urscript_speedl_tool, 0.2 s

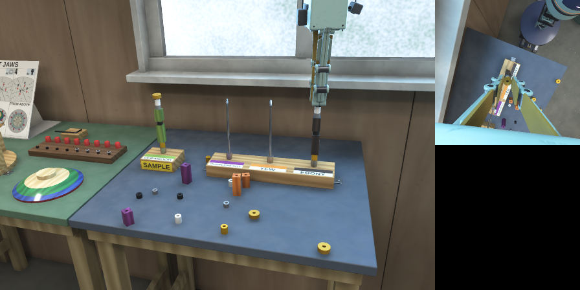R 241 276 907, -1 100 0, -7 0 -100, 25. Base. Camera 515, -2 41 91, 100 5 0

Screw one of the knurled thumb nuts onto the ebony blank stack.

speedl(in_tool([0.000, -0.001, 0.006, -0.02, 0.02, 1.23]), a=5)
rq_move(205)
set_base([0.000, 0.000, 0.00])
